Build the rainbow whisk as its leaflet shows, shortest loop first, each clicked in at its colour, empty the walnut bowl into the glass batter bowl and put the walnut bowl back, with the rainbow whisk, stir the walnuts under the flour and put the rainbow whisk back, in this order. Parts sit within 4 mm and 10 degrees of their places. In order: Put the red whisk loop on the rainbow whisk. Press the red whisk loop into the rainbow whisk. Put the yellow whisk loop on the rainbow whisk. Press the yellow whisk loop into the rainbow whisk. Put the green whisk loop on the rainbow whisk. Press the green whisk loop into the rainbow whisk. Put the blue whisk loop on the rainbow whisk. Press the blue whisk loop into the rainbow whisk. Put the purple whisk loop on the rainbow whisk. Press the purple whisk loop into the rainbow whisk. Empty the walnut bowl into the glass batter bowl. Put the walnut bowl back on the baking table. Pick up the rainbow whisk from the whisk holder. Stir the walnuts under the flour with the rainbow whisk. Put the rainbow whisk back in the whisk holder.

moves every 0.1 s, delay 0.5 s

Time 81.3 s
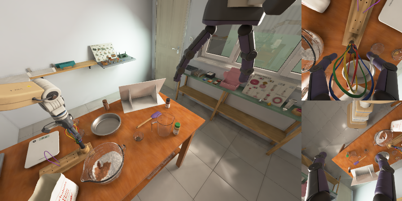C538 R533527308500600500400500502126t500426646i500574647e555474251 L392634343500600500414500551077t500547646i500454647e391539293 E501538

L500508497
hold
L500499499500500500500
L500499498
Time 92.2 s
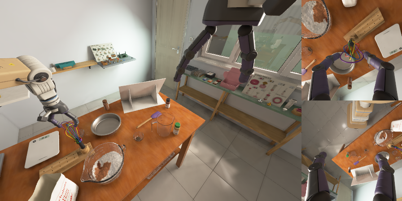C538 R533527308500600500400500502126t500426646i500574647e555474251 L393612342499600499400499493060t500539646i500462646e391524290 E501538

L501498499
hold
hold
hold
L501500499
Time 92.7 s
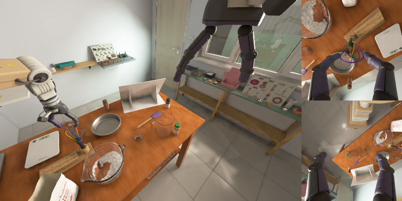C538 R533527308500600500400500502126t500426646i500574647e555474251 L393612342500600499400499493060t500539646i500462646e391524290 E501538

L501501500
L501503500
L501503499
hold
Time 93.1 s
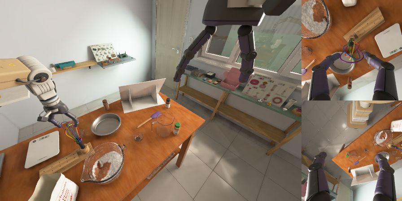C538 R533527308500600500400500502126t500426646i500574647e555474251 L393612342500600499400499493060t500539646i500462646e391524290 E501538

hold
hold
L501501498
L501503498
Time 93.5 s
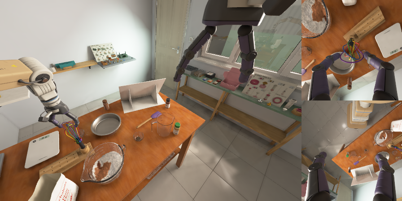C538 R533527308500600500400500502126t500426646i500574647e555474251 L392614343500600499400499493060t500539646i500462646e392525291 E501538

L502504498
L502502498i500502500
L501501498t500499500i500501500
Lt500501500i500499500
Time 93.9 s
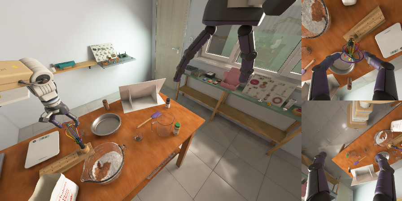C538 R533527308500600500400500502126t500426646i500574647e555474251 L392614343500600499400499493060t500539646i500462646e392525291 E501538

Lt500504500i500497500
Lt500506500i500495500
Lt500507500i500492500
Li500494500
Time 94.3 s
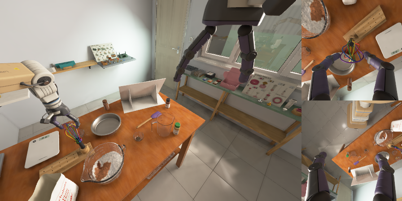C538 R533527308500600500400500502126t500426646i500574647e555474251 L392616343500600499400499493060t500539646i500462646e392526291 E501538

hold
L502500498
L502507498e500510502
L502515498501500500500e498516502
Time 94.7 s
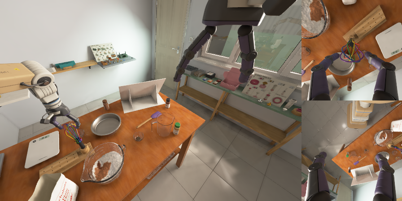C538 R533527308500600500400500502126t500426646i500574647e555474251 L392616343500600499400499493069t500543646i500459647e392527291 E501538

L500524497e499520503
L501529498501500500500e500523504
L501526498501500500500e499523504
L502519498
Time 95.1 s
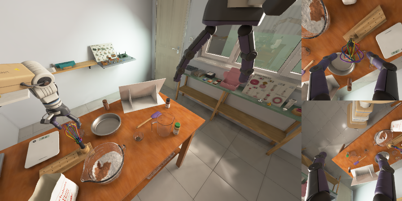C538 R533527308500600500400500502126t500426646i500574647e555474251 L392617343500600499400499493077t500547646i500454647e392527291 E501538

L502509497
hold
hold
hold
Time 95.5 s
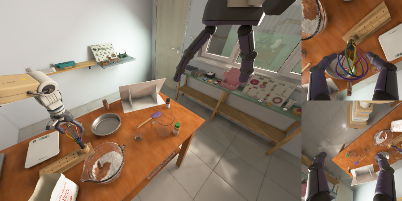C538 R533527308500600500400500502126t500426646i500574647e555474251 L392628343500600500400500493077t500547646i500454647e391534292 E501538

hold
L501500499
L501502498
L501503498
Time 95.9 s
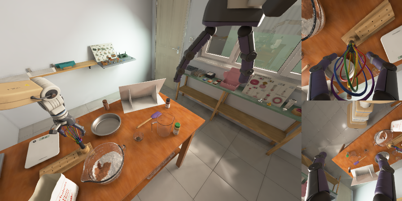C538 R533528308500600500400500502126t500426646i500574647e555474251 L392632342500600500400500493077t500547646i500454647e390539292 E501538

L501503498
L501505498
L501507497
L501508497
L501509497
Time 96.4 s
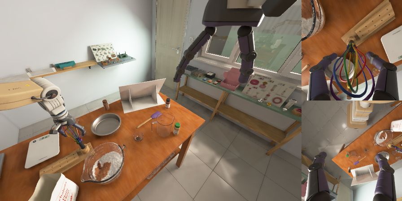C538 R533528308500600500400500502126t500426646i500574647e555474251 L392633343500600500400500493077t500547646i500454647e390539292 E501538

L500509498
L500499499500500500500
L500499498
hold
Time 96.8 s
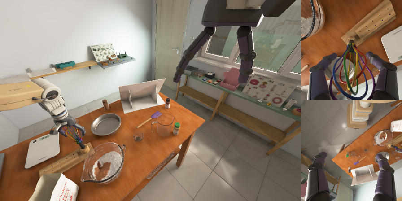C538 R533528308500600500400500502126t500426646i500574647e555474252 L392633343500600501400500493077t500547646i500454647e390540293 E501538

hold
hold
hold
hold
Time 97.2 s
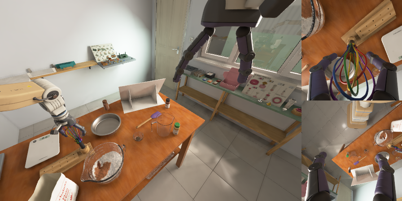C538 R533528308500600500400500502126t500426646i500574647e554474252 L392633343500600501400500493077t500547646i500454647e390540294 E501538

L501492497i500501500
L501482497t500499500
L501469497
L502460497
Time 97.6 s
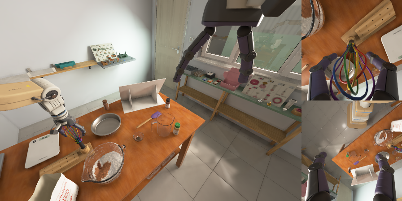C538 R533528308500600500400500502126t500426646i500574647e555474252 L392633343500600501400500493077t500547646i500454647e390540293 E501538

L502454498
L502453498
L502453498
L502458498e512473501
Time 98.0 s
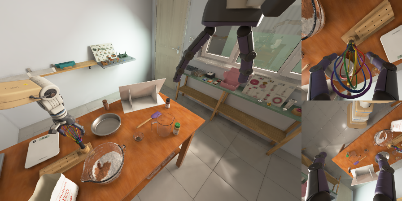C538 R533528308500600500400500502126t500426646i500574647e555474251 L392630343500600501400500493076t500547646i500454647e390538292 E501538

L502467498
L501476498
L501488498
L501495498
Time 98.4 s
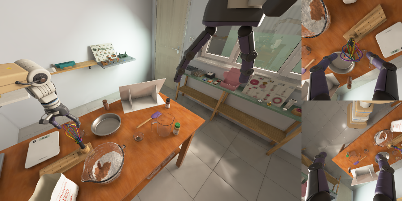C538 R533528308500600500400500502126t500426646i500574647e555474251 L392613343500600501400500493075t500546646i500455647e388528290 E501538

hold
hold
hold
hold
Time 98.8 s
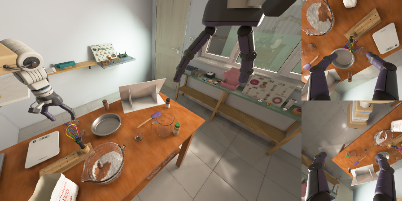C538 R533528308500600500400500502126t500426646i500574647e555474251 L392599343500600501400500493075t500546646i500455647e391519288 E501538

L502499497
hold
hold
hold
B500500503
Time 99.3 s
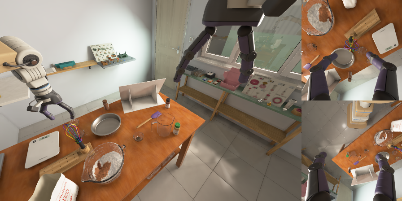C538 R533528308500600500400500502126t500426646i500574647e555474251 L392598343500600501400500493075t500546646i500455647e391519289 E501538

B499499510
B498497521
B498496533
L502498497 B497495544
B496494554
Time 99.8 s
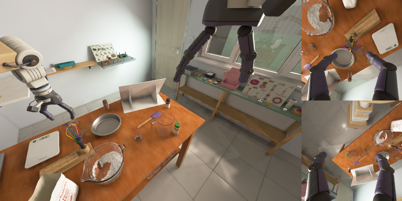C538 R533527308500600500400500502126t500426646i500574647e555474251 L392598342500600501400500493075t500546646i500455647e391519289 E501538

B496493562
B496492570
B495491576
B494491579
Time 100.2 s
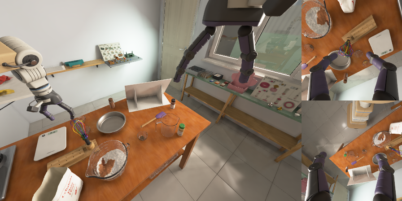C538 R533527307500600500400500502126t500426646i500574647e555474250 L392598342500600501400500493075t500546646i500455647e392519290 E501538

B494490582
B495490583
B495490582
B495491579
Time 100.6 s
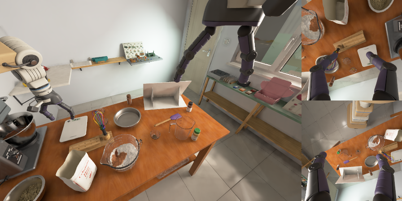C538 R533527307500600500400500502126t500426646i500574647e556474250 L392599342500600501400500493075t500546646i500455647e392519292 E501538

B495492574
B495492567
B496493557
B497494548
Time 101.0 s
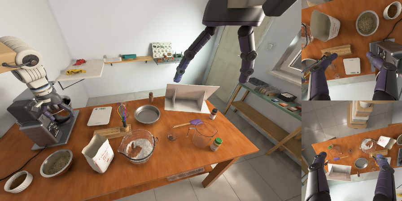C538 R533527308500600500400500502126t500426646i500574647e556474250 L393598342500600501400500493075t500546646i500455647e392519292 E501538

B497496538
B498497528
B499498515
hold
